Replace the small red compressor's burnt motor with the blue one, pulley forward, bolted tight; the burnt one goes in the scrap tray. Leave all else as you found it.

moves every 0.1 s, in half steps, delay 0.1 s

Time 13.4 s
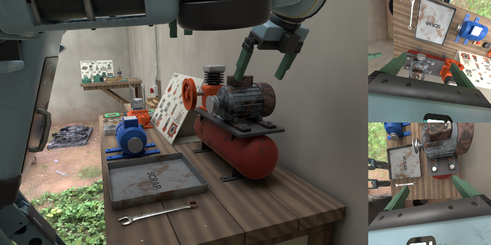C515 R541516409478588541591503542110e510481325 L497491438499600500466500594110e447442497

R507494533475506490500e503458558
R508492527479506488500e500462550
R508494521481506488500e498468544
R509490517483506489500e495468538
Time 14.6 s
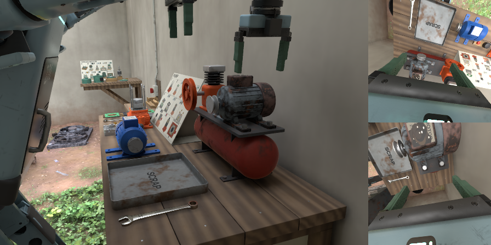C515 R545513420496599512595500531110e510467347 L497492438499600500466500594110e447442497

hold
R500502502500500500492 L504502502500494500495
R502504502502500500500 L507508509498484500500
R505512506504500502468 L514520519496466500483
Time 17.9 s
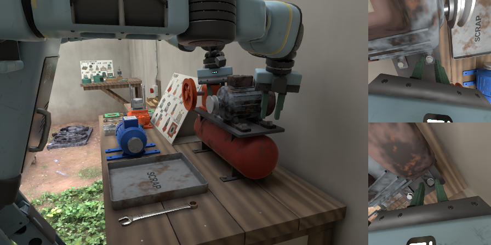C515 R557547432494598518599509487026e508486364 L525549463505599484401507512026e455473504

R500516500 L500516500
R500510500500502500474 L500510500500500500474
hold
L500500500
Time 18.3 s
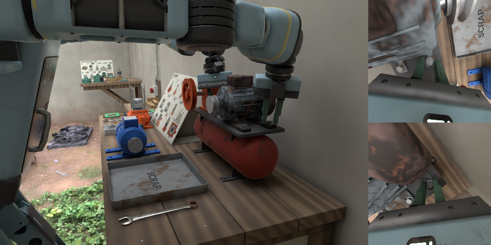C515 R557550432494598519598509482015e508488365 L525552463505598483402508517017e455475504

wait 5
L498500502
hold
hold
R500500500503456492500 L498500502497456508500
R500500500505414486500 L498500502495412514500
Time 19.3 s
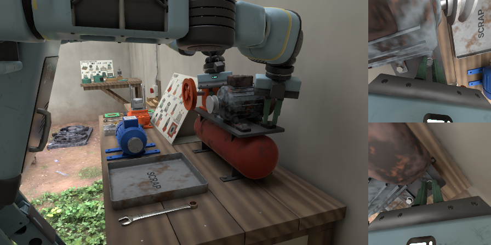C515 R557550432494598519599509486014e508488365 L525552463505598483401508514014e455475504

R500500500505396482500 L498500502495394518500e500480494
R500500500506396480500 L498500502495392518500
R500500500506396480500 L498500502492392519500
R500500500505398482500 L498500502492392519500
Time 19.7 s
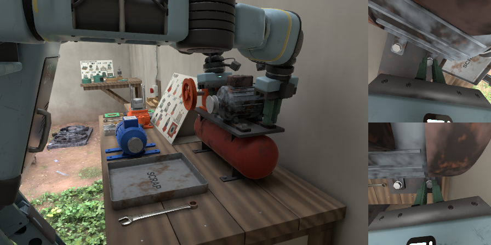C515 R557550432494598518581495558014e508489365 L525552463506598484420495440014e455472503

R500500502507396483500 L498500502492392519500e503480488
R500500502508396481500 L498500502492394519500
R500500502508396481500 L498500502492394519500
R500500502508396481500 L498500502492392519500
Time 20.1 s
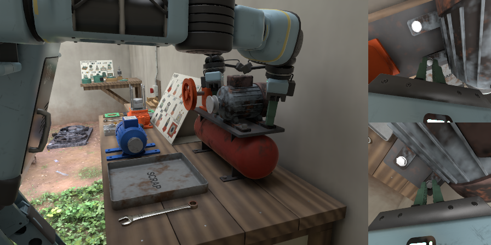C515 R557550432494598517517484597014e508490366 L525552463506599484488485402014e456468501

R500500502507398483500 L498500502492392519500
R500500502507404485511 L498500502493400517511e501476484
R500500502507440491500 L498500502495438510500
R500500502504478496500
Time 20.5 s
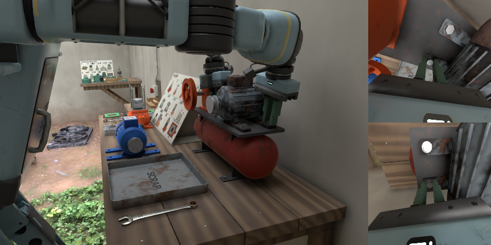C515 R557550432493598518447482583024e508490365 L525552463506599484559484421024e457464498

hold
hold
hold
R500500500500508500500 L500500500500504498500
R500500500497546508500 L500500500501542490500e494520522
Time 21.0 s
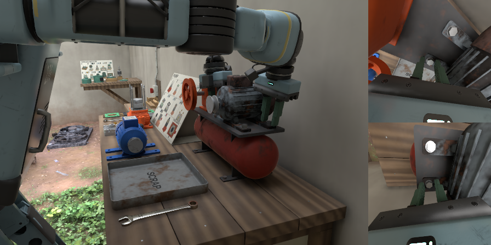C515 R557550432493598519444481581025e508490365 L525552463504599484561485422025e457463497

R500500500495586516500 L500500500503586484500
R500500500492606519500 L500502502505606482500
R500500500492612519500e500490502 L500500500506610480500
R500500500494612520500 L500500500506610480500
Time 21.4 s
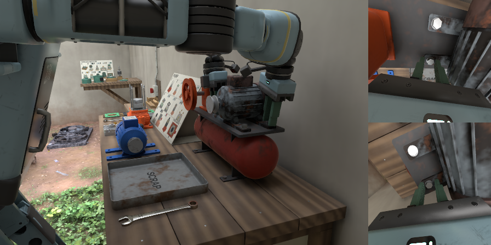C515 R557550432493598518494481598025e508490365 L525552463505599484512483402025e456468501

R500500500495612518500 L500500500508612481500
R500500500492610519500 L500502498507612483500
R502498500494610520500 L500500500507610483500
R500500500494610520500 L500500500505610482500e498512506
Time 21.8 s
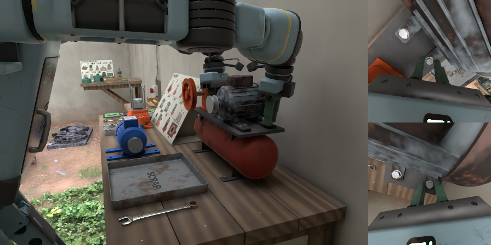C515 R557550432494598518571492570025e508489365 L525552463505599484434491425025e455472503

R500500498494610520500 L500500500505610482500
R500500500492610519500 L502500498507610483500
R500500500492610519500 L500502500507610483500
R500500502495610518500 L500500500506610480500
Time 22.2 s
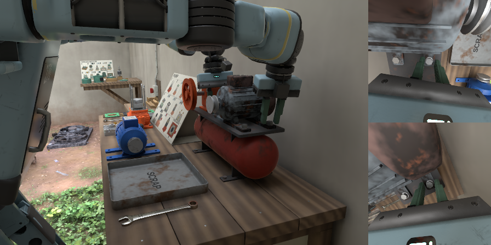C515 R557550432493598518600508496025e508488365 L525552463505599484400505498025e455476505

R500500500495610518500 L500500500505610482500e496508506
R500500500492610519500 L500500500507610483500
R500500500492610519500 L500500500507610483500
R500500500494612520500 L500500500508612481500
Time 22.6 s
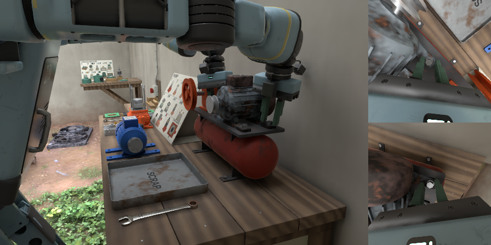C515 R557550432494598518563518425025e508488365 L525552463505598484431516571025e455478506

R500500500494610520500e500488498 L500500500507610483500
R500498500494610520500 L500500500507610483500
R500498500495602518500 L500500500505602484500e500504500
R500500500495564512500 L500500500503564490500
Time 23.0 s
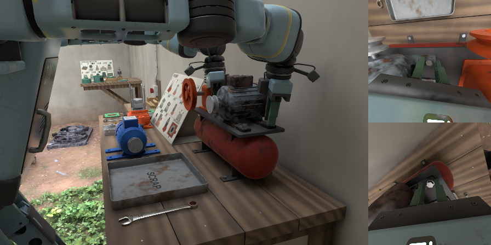C515 R557550432494598519484518403025e508486365 L525552463505599484509516598025e454481506

R500500500498524504500 L500500500502524496500
hold
R502500498500500500475 L500500500500500500475
hold
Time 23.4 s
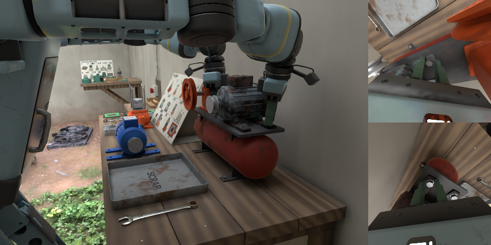C515 R557550432494598518456514411025e508485366 L525552463505599484537513592025e454481506

hold
hold
hold
hold
R500500502503454492500 L500500500497454508500
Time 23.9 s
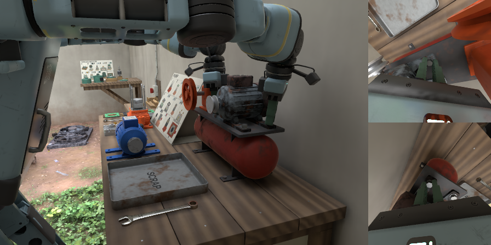C515 R557550432493598518456513411014e508485366 L525552463505599484537513592014e454481506

R500500502505408484500 L500500500493408515500
R500500502508390481500 L500500500493390517500
R500500502510390481500 L500500502493390517500
R500500502510390481500 L500500502493390517500e500486498
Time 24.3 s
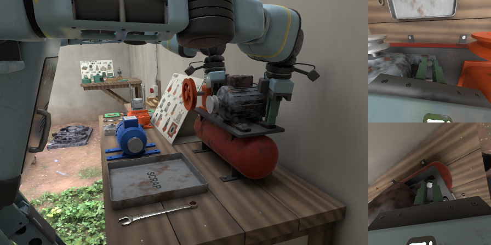C515 R557550432493598517509518402014e508486366 L525552463505599484484516597014e455480506

R500500502508390481500 L500502502491388517500
R500502502508388481500 L500502502493388517500
R500502502507390483500 L500502504492390519500e502486494
R500502502507390483500 L500502504492390519500
